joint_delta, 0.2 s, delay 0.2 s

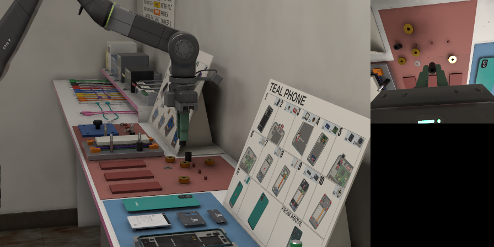R joints 13 47 64 0 69 -13, 627 -203 105, 0 0 -100, -1 -100 0, 17. Torso joints 354. Base. Camera 206 -1673 498, 27 93 -23, 96 -28 1

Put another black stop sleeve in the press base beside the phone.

R415412639502451584483 B500500500
